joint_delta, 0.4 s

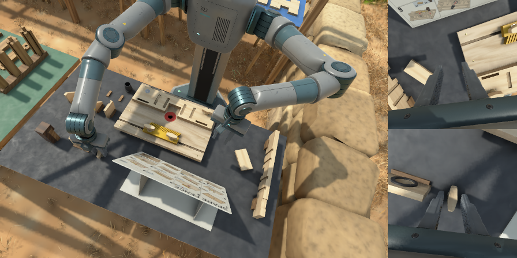R joints 90 15 -117 34 -67 75 6, 821 -255 828, 0 0 -100, -18 98 0, 36. L joints 108 39 -104 98 -77 86 47, 625 217 998, 0 0 -100, -17 -99 0, 40. Torso joints 660. Base. Camera 1047 154 1748, -48 -6 -87, -34 93 13

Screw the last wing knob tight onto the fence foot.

R501502499507498496504464 B500500500
